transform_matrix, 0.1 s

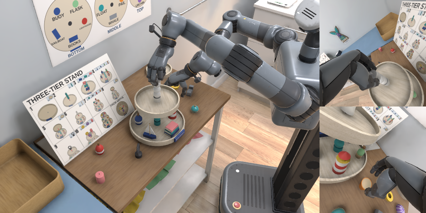R 545 -40 71, 1 0 -100, 100 0 1, 49, tips 17 14 124, 26 79 125, 6 80 124, -13 40 67. L 602 123 272, 1 0 -100, -25 -97 0, 25, tips 17 -24 124, 25 -64 125, 6 -66 125, -13 -40 66. Base. Camera 393 1018 970, 16 -72 -68, -98 -21 0
right matrix: -0.004 1.000 0.005 0.545 1.000 0.004 -0.003 -0.040 -0.003 0.005 -1.000 0.071; gripper: 0.049; thumb: 0.017 0.014 0.124; index: 0.026 0.079 0.125; middle: 0.006 0.080 0.124; ring: -0.013 0.040 0.067
left matrix: 0.968 -0.253 0.006 0.602 -0.253 -0.968 0.002 0.123 0.006 -0.003 -1.000 0.272; gripper: 0.025; thumb: 0.017 -0.024 0.124; index: 0.025 -0.064 0.125; middle: 0.006 -0.066 0.125; ring: -0.013 -0.040 0.066
base: 0.000 0.000 0.000

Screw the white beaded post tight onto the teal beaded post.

right matrix: -0.005 1.000 0.005 0.545 1.000 0.005 -0.003 -0.040 -0.003 0.005 -1.000 0.071; index: 0.026 0.079 0.124
left matrix: 0.905 -0.425 0.002 0.602 -0.425 -0.905 0.000 0.123 0.002 -0.001 -1.000 0.272; gripper: 0.008; thumb: 0.017 -0.036 0.121; index: 0.025 -0.062 0.123; middle: 0.006 -0.061 0.123; ring: -0.013 -0.040 0.065
